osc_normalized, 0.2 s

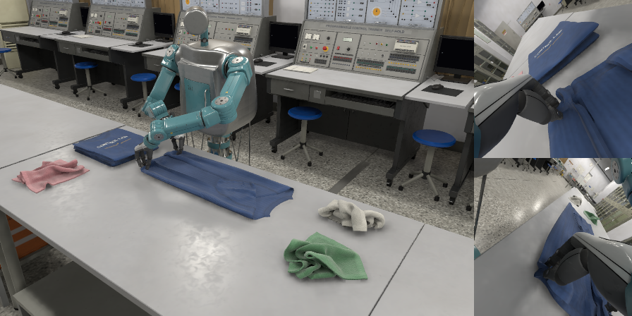R 345 102 818, 0 3 -100, -8 100 3, 1, tips 14 34 124, 21 49 125, 3 51 126. L 546 122 819, 1 -3 -100, -25 97 -3, 1, tips 14 -35 125, 21 -51 126, 7 -52 126. Base. Camera 1378 1540 1598, -64 -64 -42, -71 70 0

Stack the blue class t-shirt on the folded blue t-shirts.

[-0.001, 0.000, 0.019, 0.000, 0.000, 0.000, 1.00, 0.000, 0.000, 0.000, 0.000, 0.000, 0.000, 0.002, -0.008, -0.001, 0.003, -0.002, 0.021, 0.008, 0.001, -0.006, 1.00, 0.000, 0.000, 0.000, 0.000, 0.000, 0.000, 0.000, 0.000, 0.000, 0.000, 0.000, 0.000]
